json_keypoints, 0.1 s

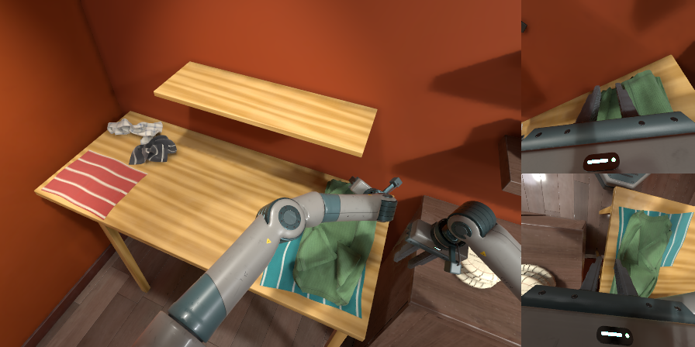R 622 -194 171, 8 20 -98, 0 98 20, 30. L 918 -13 96, 77 32 -56, 1 -87 -49, 35. Base. Camera 70 13 983, 62 26 -74, 41 -91 2
{"right": {"points": [612.2, -218.3, 288.4, 622.4, -218.5, 166.3, 622.3, -169.9, 176.3]}, "left": {"points": [826.1, -51.1, 163.0, 918.2, -37.0, 82.4, 917.8, 11.3, 109.4]}, "base": [0.0, 0.0, 0.000]}

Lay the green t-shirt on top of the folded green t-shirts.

{"right": {"points": [611.9, -217.6, 288.3, 622.2, -217.9, 166.2, 622.1, -169.4, 176.2]}, "left": {"points": [795.7, -38.8, 200.0, 881.4, -34.9, 111.7, 882.3, 16.5, 132.1]}}
